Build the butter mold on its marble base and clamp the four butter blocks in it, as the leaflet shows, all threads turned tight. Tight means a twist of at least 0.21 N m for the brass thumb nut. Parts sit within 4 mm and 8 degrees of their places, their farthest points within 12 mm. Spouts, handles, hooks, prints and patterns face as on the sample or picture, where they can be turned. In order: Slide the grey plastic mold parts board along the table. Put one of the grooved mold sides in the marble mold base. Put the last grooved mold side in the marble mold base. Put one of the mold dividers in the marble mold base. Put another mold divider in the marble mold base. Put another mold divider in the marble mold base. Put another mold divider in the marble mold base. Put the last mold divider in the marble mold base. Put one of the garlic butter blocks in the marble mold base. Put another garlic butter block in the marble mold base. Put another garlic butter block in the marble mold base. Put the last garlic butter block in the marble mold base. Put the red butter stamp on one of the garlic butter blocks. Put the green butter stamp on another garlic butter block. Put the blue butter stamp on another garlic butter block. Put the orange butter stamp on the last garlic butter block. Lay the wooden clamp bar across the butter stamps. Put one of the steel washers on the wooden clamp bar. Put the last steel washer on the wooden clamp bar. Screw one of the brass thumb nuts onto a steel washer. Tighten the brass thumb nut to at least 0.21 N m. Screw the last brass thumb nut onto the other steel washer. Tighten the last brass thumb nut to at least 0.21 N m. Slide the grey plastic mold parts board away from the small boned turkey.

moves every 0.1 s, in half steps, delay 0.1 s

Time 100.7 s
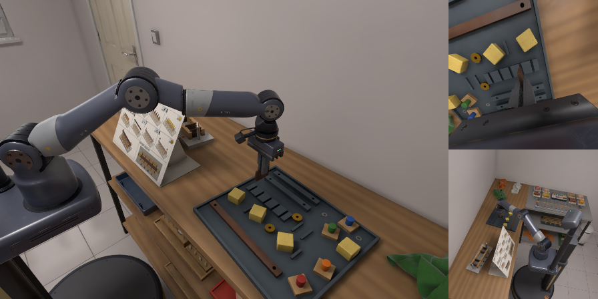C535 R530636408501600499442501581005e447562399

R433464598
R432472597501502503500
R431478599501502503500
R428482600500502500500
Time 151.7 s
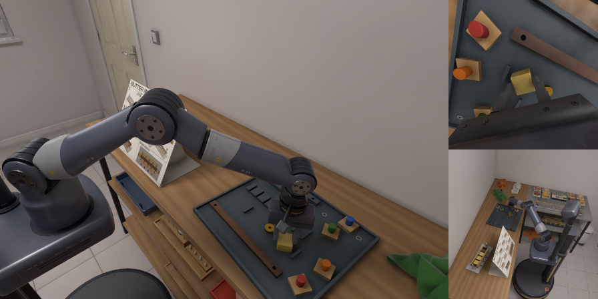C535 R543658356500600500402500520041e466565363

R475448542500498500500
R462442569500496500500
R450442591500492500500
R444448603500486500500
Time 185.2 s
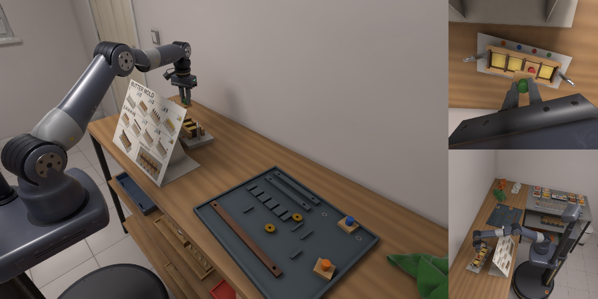C535 R454629524501600500412501548020e416559448

B500537500
B500525500
R502498494 B500513500
hold
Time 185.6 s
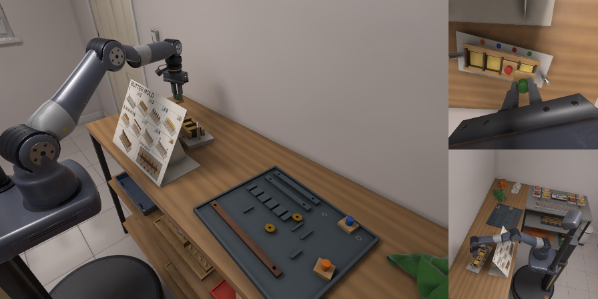C535 R444629534501600499412501548020e405559460

hold
hold
hold
R497512501
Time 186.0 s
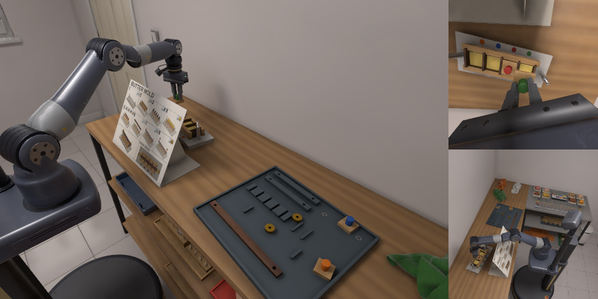C535 R444629534500600500412501548020e404559461

R499528504
R498548506
R497558508
R498552506
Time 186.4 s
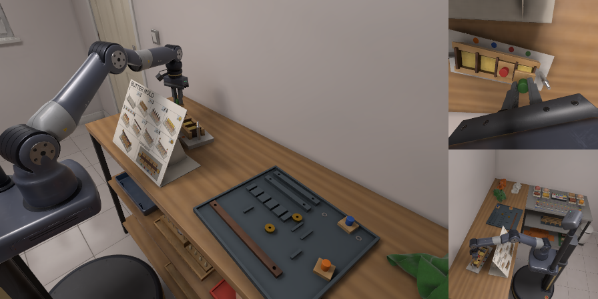C535 R444637536500600500412501548020e404562462

R499534502
R499516497
hold
hold
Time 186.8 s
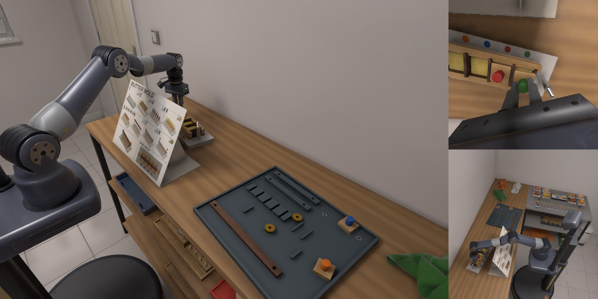C535 R444644537500600500412501548020e405566464

R501498498
hold
R501500496
R502502494500502500500
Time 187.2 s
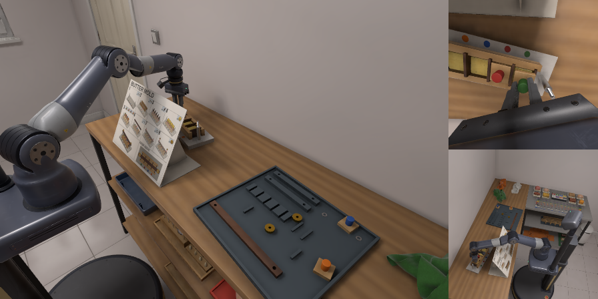C535 R444644537500600500412501548020e405566464

R502506494
R501508496
R499508497
R499508497
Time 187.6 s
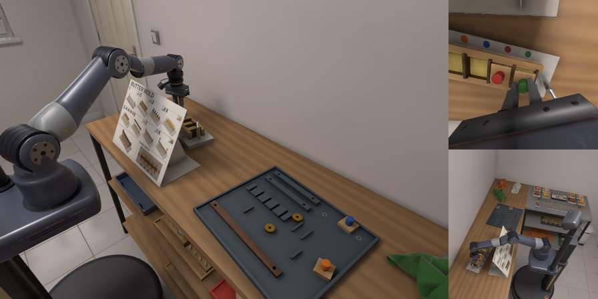C535 R444646536500600500413501548020e405566464

R499508496
R501508496
R501506498
R499506497
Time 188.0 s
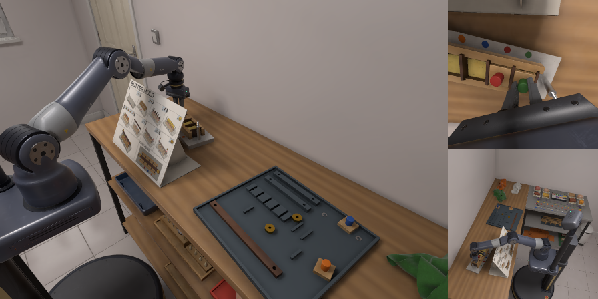C535 R444648536500600499413501548020e405567465

R499504497
hold
hold
R501498496500500500513
hold
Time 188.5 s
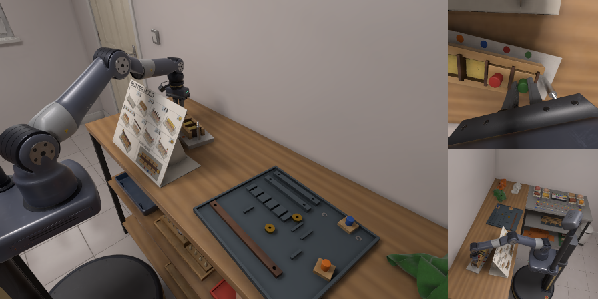C535 R444649536500600500413501548020e406568465

R499498497
R499498497
R499490497
R501472496
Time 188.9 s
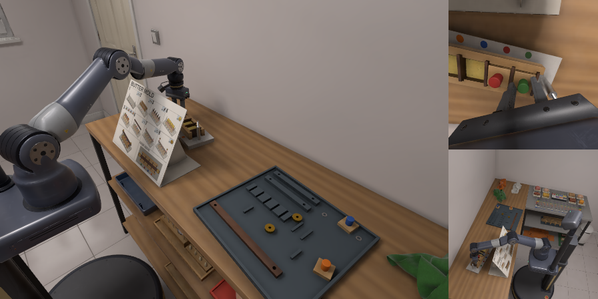C535 R444649536500600499413501548033e406568465

R507448492
R515422480
R531412464
R552420439
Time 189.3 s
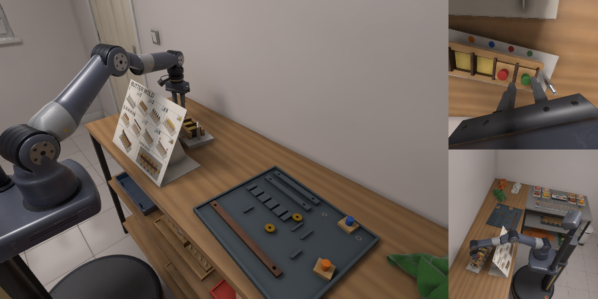C535 R446639535501600499412501548033e405563462

R571440420
R580464411500498500500
R584488406
R585502404
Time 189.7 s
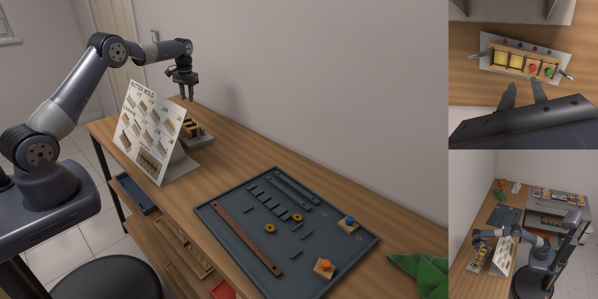C535 R460626519500600500412500548033e411553452

R585512404
R584520408
R584526406
R584528406
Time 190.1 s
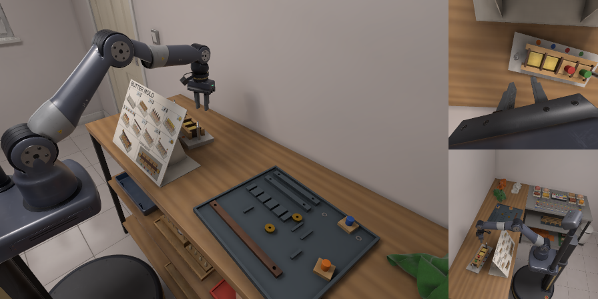C535 R479628499500600500412500548033e419551442

R582528407
R584530408
R583530410501498498500
R581532409
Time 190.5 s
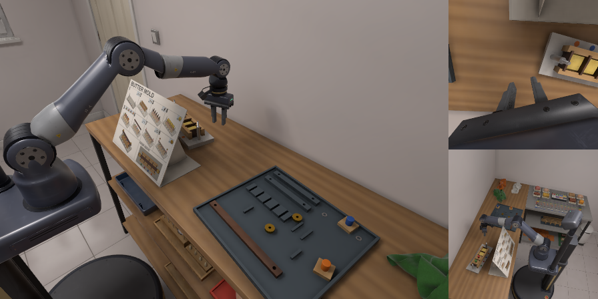C535 R500636477500600500412500547033e432556432

R582532407
R581536409500500500500
R578538412
R570538422
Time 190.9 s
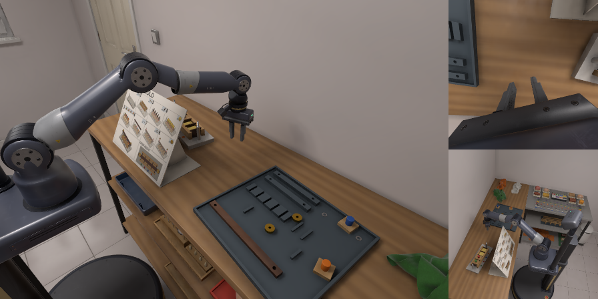C535 R518644457500600500412500547033e444569423

R554534438
R532530460
R516522478
hold
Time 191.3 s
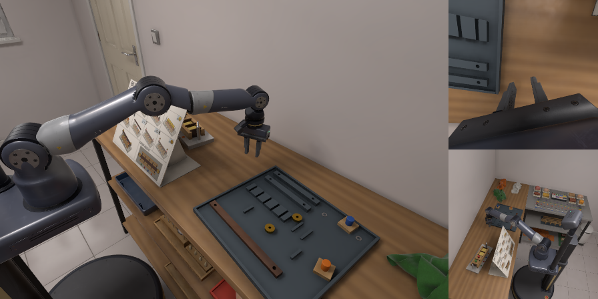C535 R528650446500600500412500547033e449579419

hold
hold
hold
hold
